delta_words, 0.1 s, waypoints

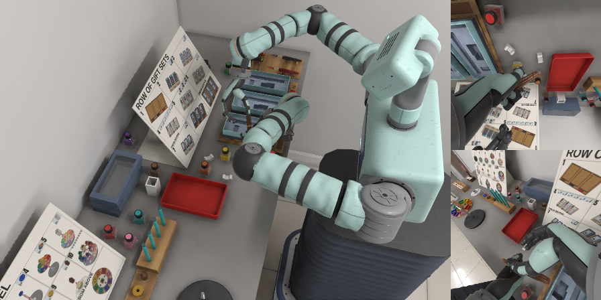R 42 911 828, 43 57 -70, -85 52 -10, 36, tips 13 15 104, 20 63 105, 5 63 105. L 28 969 781, -93 10 -36, 8 -89 -45, 0, tips 45 -84 65, 19 -37 47, 5 -37 44. Base. Camera 1142, 0 79 61, 100 0 0

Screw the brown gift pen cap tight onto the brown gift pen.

R left 2 down 6 near 2 tipaway 7 ccw 5 tipright 2 close 1t500500500i500500500m500499500 L right 1 up 2 near 2 tipnear 3 ccw 2 tipleft 2t501500500i500498499m500498500 B500500500
